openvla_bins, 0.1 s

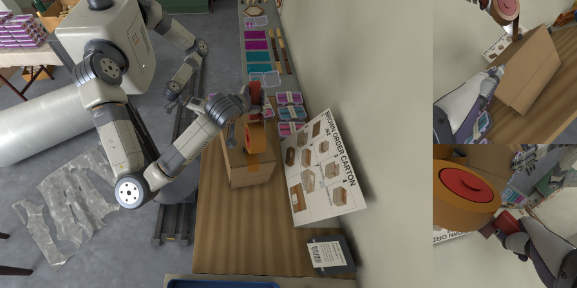R 177 -139 674, 96 -16 21, -26 -36 90, 0, tips 52 69 101, 16 34 80, 5 31 78, -8 25 75, -18 26 77. L -35 -105 1002, 40 60 69, -87 0 50, 29, tips 56 -104 74, 27 -143 97, 4 -153 102, -18 -144 98, -40 -123 85. Base. Camera 1719, -5 -56 -82

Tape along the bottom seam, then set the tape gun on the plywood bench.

128 127 129 128 128 128 0 128 128 129 128 128 128 128 128 128 128 128 128 128 128 128 128 128 128 128 128 128 38 128 128 128 128 128 128 128 128 128 128 128 128 128 128 128 128 128 128
